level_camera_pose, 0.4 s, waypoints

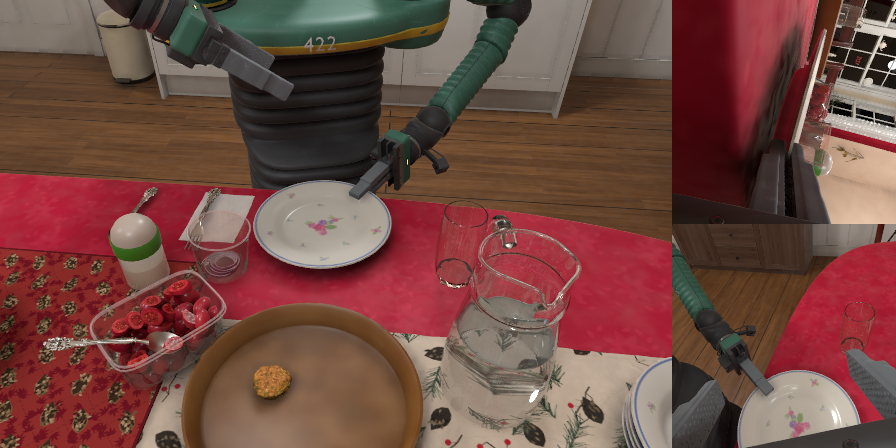R -91 310 700, 78 60 20, 30 -7 -95, 110. L 39 593 794, -63 16 -76, -10 -99 -12, 4. Camera 616, 0 64 77, 100 0 0
R477578425578560520530493405110 L510648448437516424490401488004

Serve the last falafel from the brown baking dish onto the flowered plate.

R477579422576563516525495403070 L510646448437514424491401489000
